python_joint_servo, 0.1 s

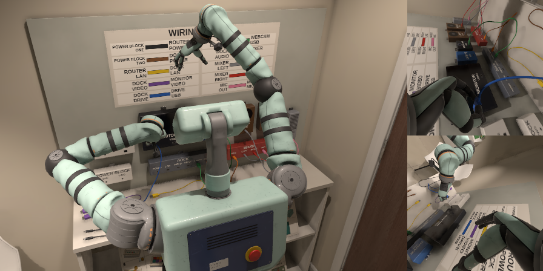R joints 141 43 -65 48 143 -120 0, 528 -82 620, 45 -30 -84, 27 94 -19, 81, tips 13 -10 103, 18 89 104, 3 90 105. L joints 97 59 -57 124 86 -99 44, 516 91 330, 59 37 -72, -52 85 1, 5, tips 14 -26 91, 15 -50 92, 5 -38 53. Torso joints 206. Base. Camera -509 249 921, 82 -30 -48, -34 -94 1
right.servo_j([2.468, 0.744, -1.136, 0.833, 2.502, -2.092, 0.003])
right.gripper.move(0.081)
right.move_thumb(0.013, -0.010, 0.103)
right.move_index(0.018, 0.089, 0.104)
right.move_middle(0.003, 0.090, 0.105)
left.servo_j([1.698, 1.021, -0.995, 2.163, 1.507, -1.736, 0.776])
left.gripper.move(0.005)
left.move_thumb(0.014, -0.026, 0.091)
left.move_index(0.015, -0.050, 0.092)
left.move_middle(0.005, -0.038, 0.053)
torso.move(0.206)
base.move(0.000, 0.000, 0.000)

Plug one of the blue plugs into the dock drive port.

right.servo_j([2.468, 0.744, -1.136, 0.834, 2.502, -2.091, 0.003])
left.servo_j([1.642, 0.918, -1.001, 2.119, 1.422, -1.641, 0.688])
left.gripper.move(0.000)
left.move_thumb(0.017, -0.047, 0.078)
left.move_index(0.020, -0.030, 0.077)
